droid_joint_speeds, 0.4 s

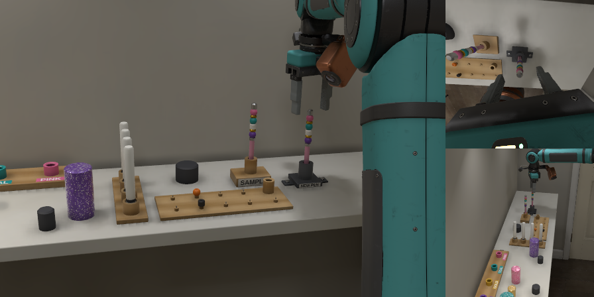R joints 9 17 81 0 82 150, 821 -122 938, 0 0 -100, 35 -94 0, 68. Camera -273 253 1256, 93 -16 -34, -16 -99 2

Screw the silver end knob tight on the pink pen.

[0.00, 0.01, -0.29, 0.00, 0.29, 0.00, 0.37]
